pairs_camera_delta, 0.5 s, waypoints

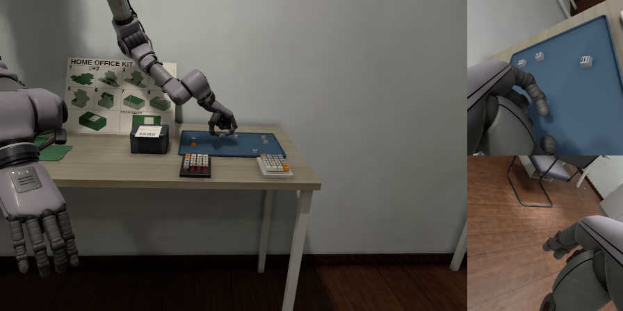R -297 146 568, -6 92 38, 70 31 -64, 96, tips 15 -12 123, 26 105 124, 5 106 125, -16 106 122, -40 102 103. L -43 -71 1264, -6 93 36, -84 14 -52, 11, tips 15 -28 108, 23 -65 110, 5 -43 74, -11 -40 66, -27 -38 59. Base. Camera 460, 6 -92 -38

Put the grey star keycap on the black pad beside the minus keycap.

R: position x=+0 y=+0 z=+0 | L: position x=+38 y=-29 z=+84 rotation rx=+3.3 ry=-38.7 rz=-15.2 grip=-1 thumb thumb_x=+0 thumb_y=+0 thumb_z=+0 index index_x=+0 index_y=+0 index_z=+0 middle middle_x=+0 middle_y=+0 middle_z=-1 ring ring_x=+0 ring_y=+0 ring_z=+0 little little_x=+0 little_y=+0 little_z=-1 | base forward=+0 left=+0 turn_left=+0.0
